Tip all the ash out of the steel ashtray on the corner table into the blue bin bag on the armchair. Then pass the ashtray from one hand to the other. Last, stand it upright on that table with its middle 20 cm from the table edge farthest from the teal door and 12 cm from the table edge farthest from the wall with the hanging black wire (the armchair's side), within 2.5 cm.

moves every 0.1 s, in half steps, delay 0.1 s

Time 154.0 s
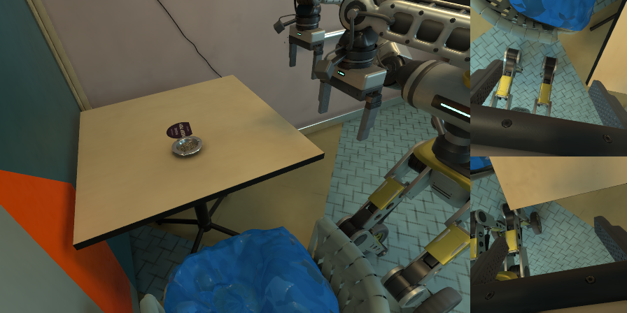C539 R546587457500600500461500592110e598547505 L548581371500600500461500592110e601539324

hold
R500506500 L500506500
R500520500e500518500 L500520500e500518500
R500536500e500536500 L500536500e500536500
R500544500e500544500 L500544500e500544498
R500546500e498544502 L500546500e500542498
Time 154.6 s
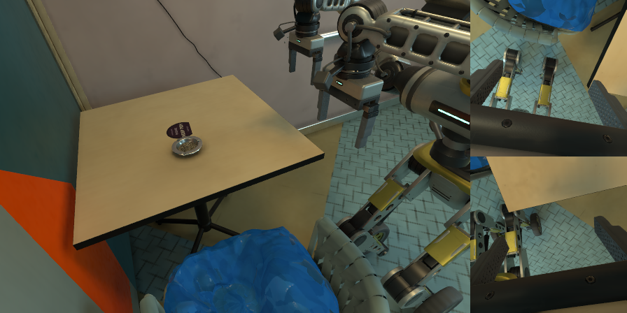C539 R546592457500600500461500592110e598551505 L548587371500600500461500592110e601543323

R500544500e500542500 L500542500e500540498
R500532500e502536498 L500532500e501538504
Re501520496 L500514500e501524504
R500502500
R500500500
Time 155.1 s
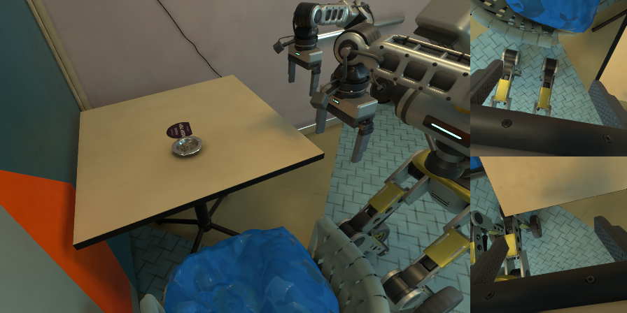C539 R546601457500600500461500592110e598561505 L548595371500600500461500592110e601554323

hold
hold
R484506500501500504495
R460514497501500506482
R431524493503500512500
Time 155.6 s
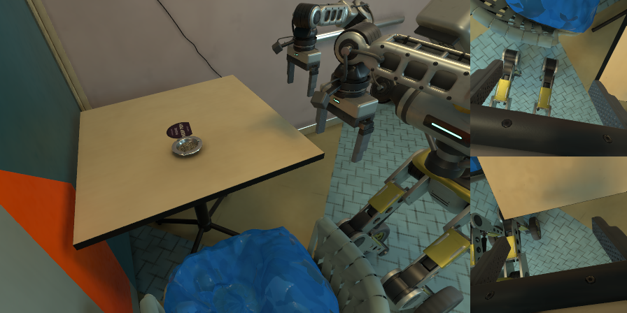C539 R544601457498600500461499592093e598561505 L548595371500600500461500592110e601553323

R404534491504500518485
R389538490504500520500
R383540491505500521485
R381540490505500523500
R379540490503500522486
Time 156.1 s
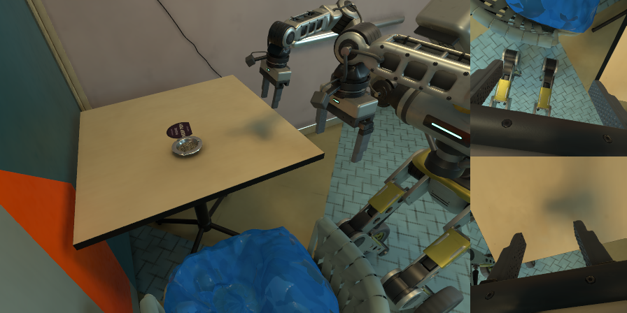C539 R516611455482598505462489592062e584558498 L548595371500600500461500592110e601553323

R379538490503500522500e440494452
R381538490505500523485
R381538490505500523500
R381538490505500523485
R381538490505500523500
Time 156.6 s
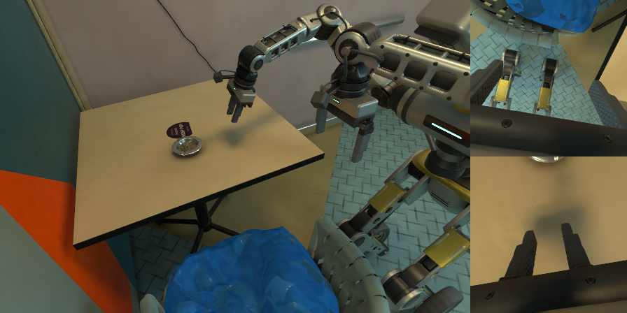C539 R483622452464593509465478591020e567558484 L548595371500600500461500592110e601553323

R381536490503498524489
R383536491503498522500
R393532491504500520495
R420524491503500516500
R450514495503500512500
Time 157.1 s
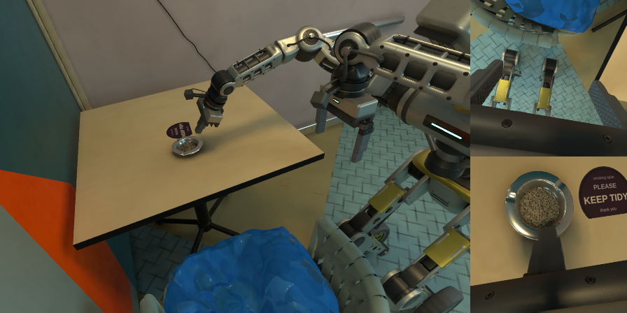C539 R453632449447584512470468590000e549568467 L548595371500600500461500592110e601553323

R475504497
hold
hold
R500500500
R500502500
R498508498 L501504504502500502500
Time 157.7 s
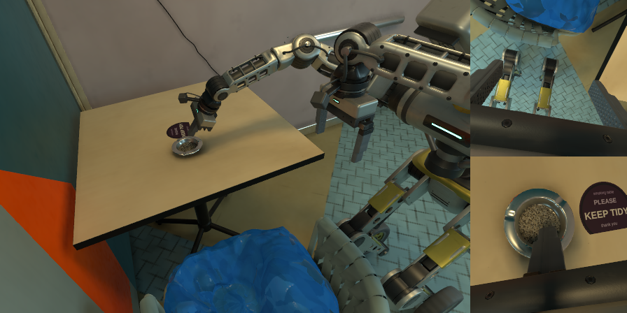C539 R448633448444582513471466589000e546572463 L548595371500600500461500592110e601553323

R493518497498500500500 L501510506507500503494
R488534492 L500516510513500505500
R490546490 L500522516518500508495
R508544490500500498500 L500524518521498510500
R531532491499500496500 L500524518523498511495
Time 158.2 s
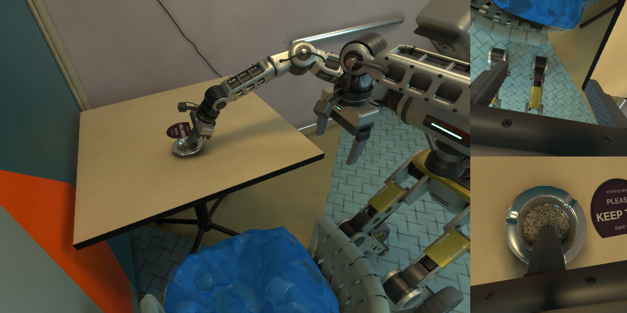C539 R446641447444582512471467590000e544577461 L548599374495599511461488591099e602555318

R557518487498500490500e518468518 L500524518523500511500
R574508483497500486500e527460529 L500526518523500509495
R582504484497500484500 L500526520521500510500
R582504484497500484500e527474537 L500524520521498510495e507516468
R582504484497500484500e526478535 L500524518523498509500e509516467
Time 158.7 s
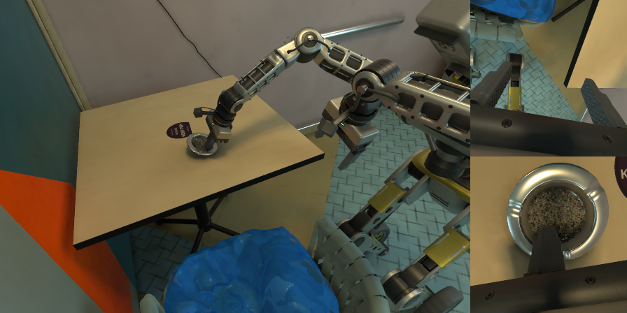C539 R464645443453588510468472591000e549569466 L548606379485594531462465586084e603560308

R582502482497500484500e525478529 L500524516523500509496
R582502482497500484500 L500524516521500512500
R582504482497500484500 L500524518521498512495
R582504482497500484500 L500524518523498509500
R582502482497500484500 L502524518523500509495
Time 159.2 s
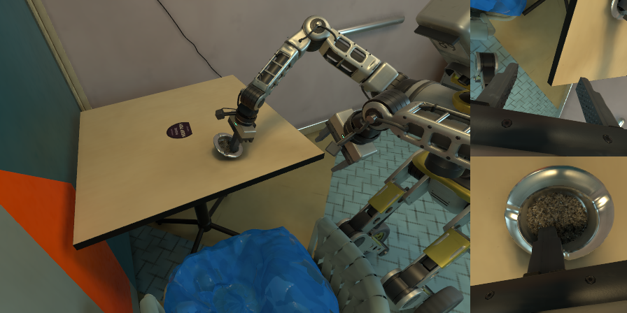C539 R487645438466594507464480591000e556563475 L548613384475583550466444576075e605566299

R582502482497500484500 L502524518521500510500
R582504482497500484500 L500522518521500510495
R582504482497500484500 L500522516523498509500
R582504484497500484500 L502524516523498509495
R580504484497500484500 L502524518523500511500
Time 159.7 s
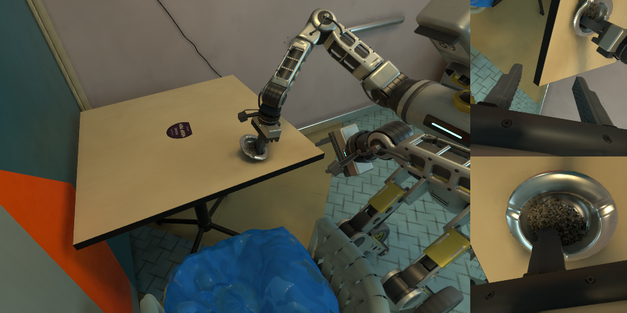C539 R508646433478597504462487592000e562560481 L549618389468570564471428563065e605575293

R580504482497500484500 L500522518521500512495
R582504482497500484500 L500522516521498510500e500520492
R582504482497500484500 L499522515523498509495e499514496
R578504483497500486500 L501522514523500509500e498514498
R572504484497500486500e508490500 L502522516521500510496e497532497
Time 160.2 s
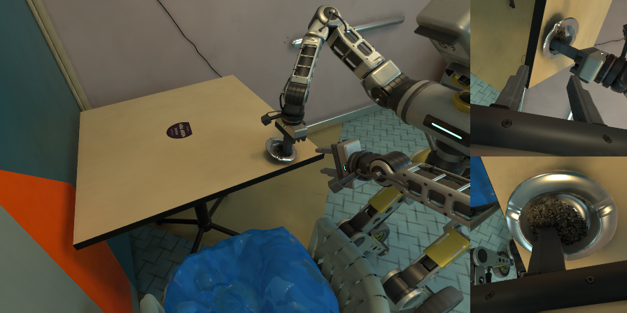C539 R533646428492600501461496592000e566559485 L549625394461549578479413544050e605581290

R555504488497500488500e505492497 L504522518521500510500
R533500491e504496499 L503520516523500511495
R513484495499500496500 L502520516523498511500
R500464500 L499520515521498510495
R496446511490500502500 L501520514521498512500
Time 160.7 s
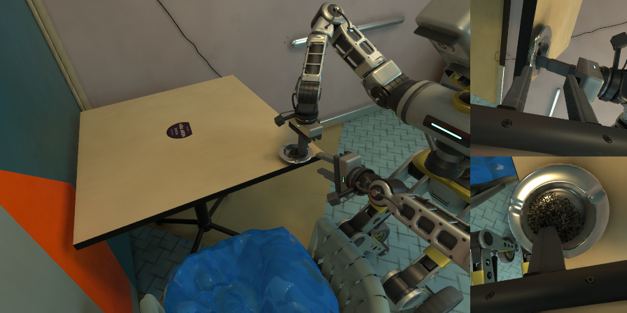C539 R544643426500600499461500592000e569557486 L550631399457528586488404525036e605605287

R498436521483500506500 L501520514521498512495
R504440528477500507500 L501522514521498510500
R508450529473500508500e551602589 L503520512520500508500
R508464525477500507500e532612571 L502514510516500507500
R504476518485500505500e513592538 L499508506510500506500
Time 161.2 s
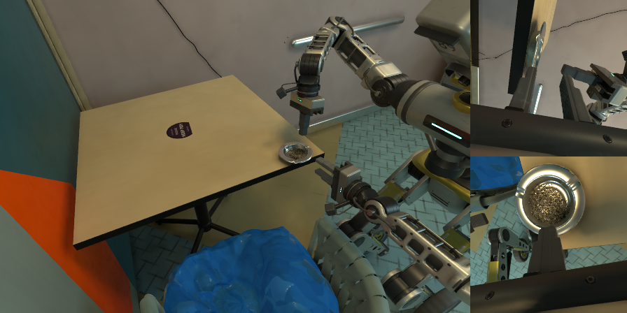C539 R544629431494598482460515591000e582571505 L550636402455509589496400508031e610629290

R502488508e502550516
R501496504498500500500e501516504
R500500502
hold
hold
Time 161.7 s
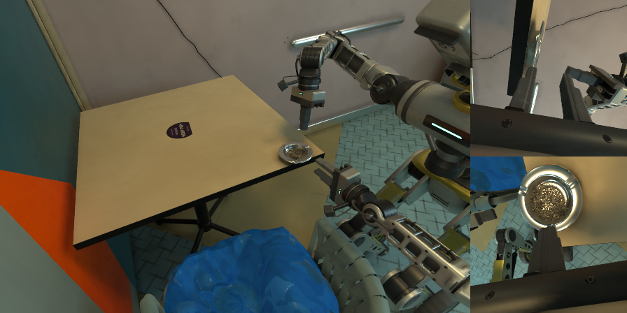C539 R545625434492596474460521589000e584585510 L550637403454504589499400503031e611633291

L497508513500500500497
L490516529500500500495
L484520547
L480522556502498498500
L481516551
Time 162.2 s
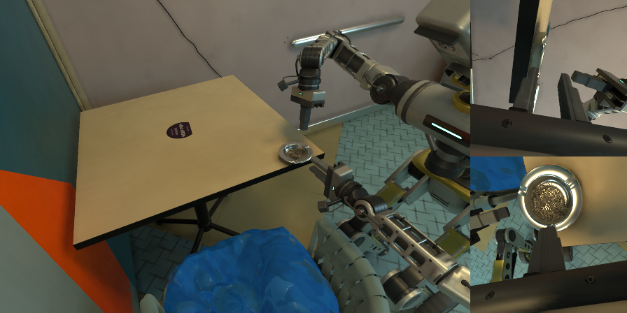C539 R545625434492596474460520589000e584584510 L547641410454504589499400503026e609637297

L482508539500500500500
L485502526
L491500516
hold
hold
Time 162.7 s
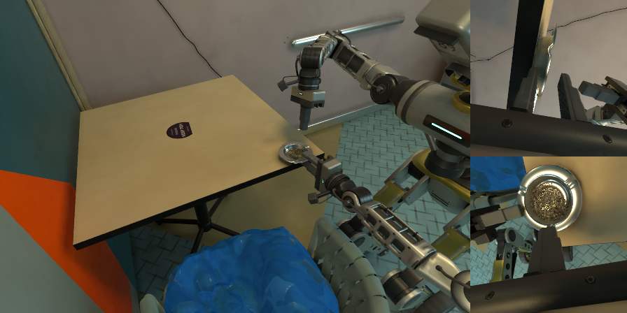C539 R545626434492596474460520589000e584584510 L544642418454503589498400503026e604641307

L500500500
L500500500500500500474
hold
hold
hold
hold
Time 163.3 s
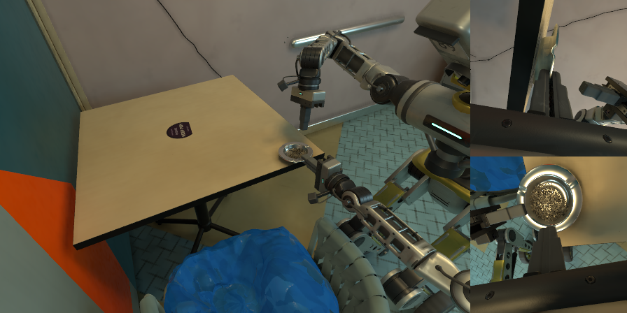C539 R545625434492596474460520589000e584584510 L544643419454503589498400503002e604642307

hold
L500492498500498500500
L499480494
L498472492500496500500
L498470490500496500500
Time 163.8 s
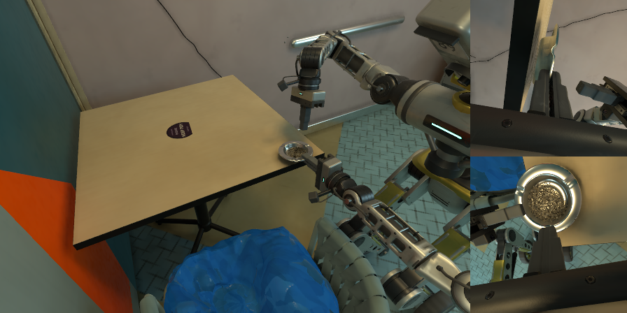C539 R545626434492596474460520589000e584584510 L544641418453504588498400503002e605642307

L498478492500496500500
L499488496
hold
hold
hold
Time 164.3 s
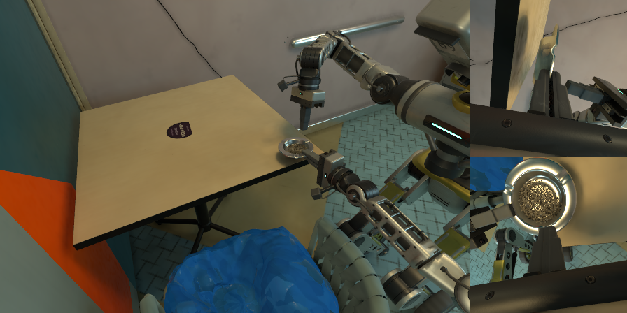C539 R545626434492596474460520589000e584584510 L543636416451504587498400503002e605643306

L495500487500498500500
L487498470500494500500
L478496446500490500500
L469494427500486500500
L462494414498484498500e520472451
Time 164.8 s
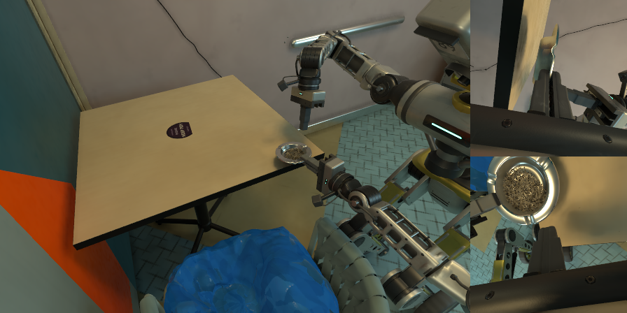C539 R545626434492596474460520589000e584584510 L540635408446504584497400503002e608642302

L459496409498484498500
L457500409497484497500
L454506412495484495500
L450510415492484493500
L446514416492484492500
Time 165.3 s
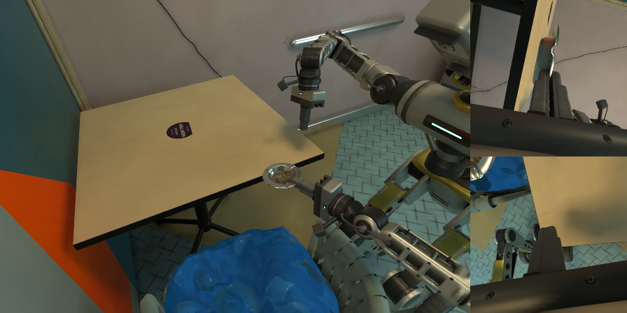C539 R545626434492596474460520589000e584584510 L528636383434509575493400506002e613632290

L443520418492484490500
L443524420492486490500
L444524422492486490500
L441526421491486488500
L442526423491486488500
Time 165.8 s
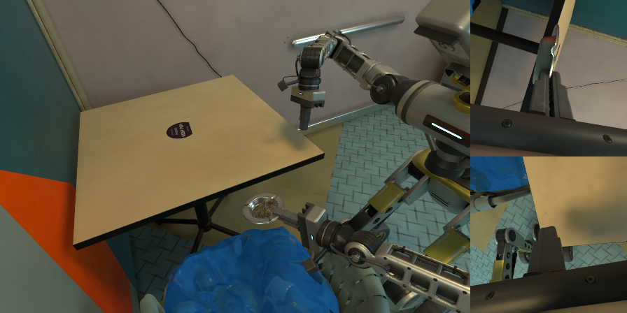C539 R545625434492596474460520589000e584584510 L512642360426522564482402512002e610615284

L441524421489486488500
L441528421489486488500
L441526421489484488500
L444526424491486488500
L449524429492486490500
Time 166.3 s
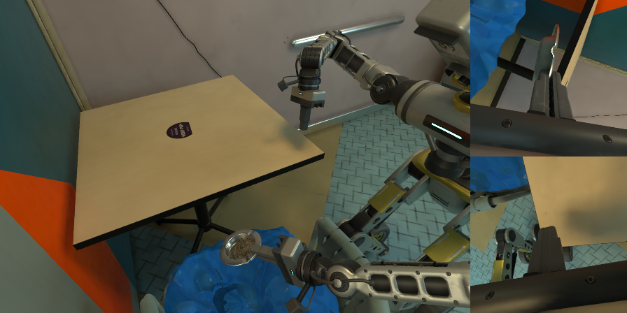C539 R545626434492596475460520589000e584584510 L496649338422536551469407518002e601594292

L462516447492490493500
L476510466491496498500e491508514
L488506484469512515500e500516498
L497504495441528531500e508516488
L502502500429536540500
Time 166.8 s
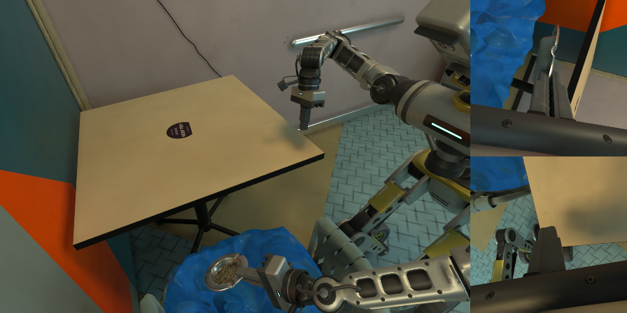C539 R545625434492596474460520589000e584584510 L489652328421542544469410531002e595593299

L502500500429538540500
L500500500436536535500
L500498500442532533500
L500500502445528531500
L500502500449526528500
